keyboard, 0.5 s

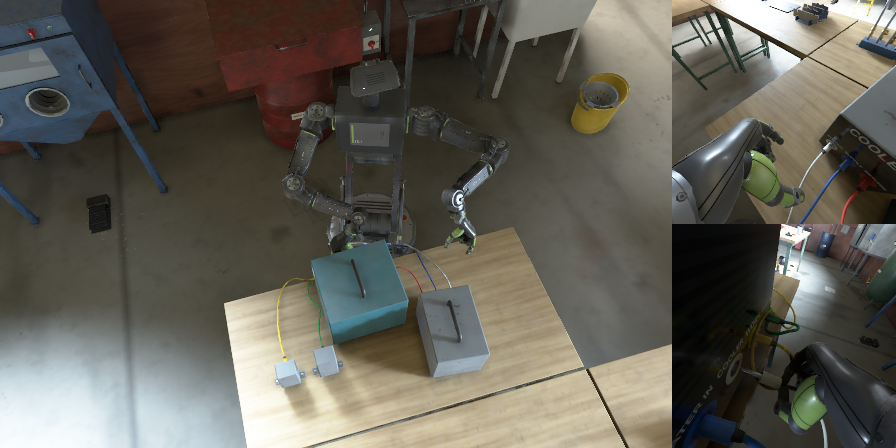R -90 2016 1004, 12 92 -36, -98 5 -19, 0, tips 17 35 106, 19 53 108, 7 45 62, -10 43 56, -22 42 51. L 362 1825 945, -34 84 -41, -94 -29 18, 49, tips 15 -3 125, 15 -91 126, 7 -44 74, -10 -40 66, -22 -39 59. Base. Camera 2040, -5 86 51, 100 6 0

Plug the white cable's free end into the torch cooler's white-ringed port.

R> d7 r12 s1
